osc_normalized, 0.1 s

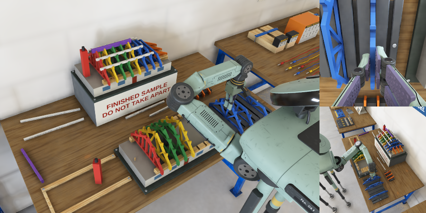R 560 -257 112, 0 0 -100, 0 100 0, 7. Base. Camera -60 701 1062, 57 -46 -68, -58 -81 7

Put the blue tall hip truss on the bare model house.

[-0.003, 0.008, 0.091, 0.000, 0.000, 0.000, 1.00, 0.000, 0.000, 0.000]
